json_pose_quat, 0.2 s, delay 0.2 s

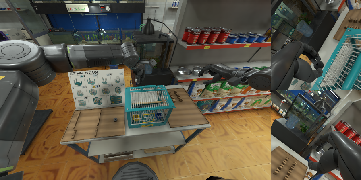R 464 -437 321, 46 8 -89, 87 16 46, 34, tips 15 23 125, 23 71 126, 7 72 125, -10 40 66, -21 39 60. L 530 -78 284, -1 0 -100, -87 49 1, 18, tips 15 -30 124, 24 -64 125, 7 -63 126, -10 -42 56, -22 -42 51. Base. Head -5 43. Camera 75 -10 628, 73 -6 -68, -9 -100 0
{"right": {"position": [0.464, -0.437, 0.321], "rotation": [0.152, 0.623, 0.745, 0.183], "gripper": 0.034, "thumb": [0.015, 0.023, 0.125], "index": [0.023, 0.071, 0.126], "middle": [0.007, 0.072, 0.125], "ring": [-0.010, 0.040, 0.066], "little": [-0.021, 0.039, 0.060]}, "left": {"position": [0.530, -0.078, 0.284], "rotation": [0.002, 0.505, -0.863, -0.004], "gripper": 0.018, "thumb": [0.015, -0.030, 0.124], "index": [0.024, -0.064, 0.125], "middle": [0.007, -0.063, 0.126], "ring": [-0.010, -0.042, 0.056], "little": [-0.022, -0.042, 0.051]}, "base": [0.000, 0.000, 0.000], "head": [-0.086, 0.751]}

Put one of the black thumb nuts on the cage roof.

{"right": {"position": [0.465, -0.437, 0.320], "middle": [0.007, 0.071, 0.125], "ring": [-0.010, 0.040, 0.065]}, "left": {"position": [0.529, -0.178, 0.283], "rotation": [0.001, 0.505, -0.863, -0.001], "gripper": 0.003, "thumb": [0.016, -0.040, 0.122], "index": [0.023, -0.060, 0.124], "middle": [0.006, -0.057, 0.124], "ring": [-0.010, -0.043, 0.056], "little": [-0.021, -0.041, 0.052]}, "head": [-0.085, 0.749]}
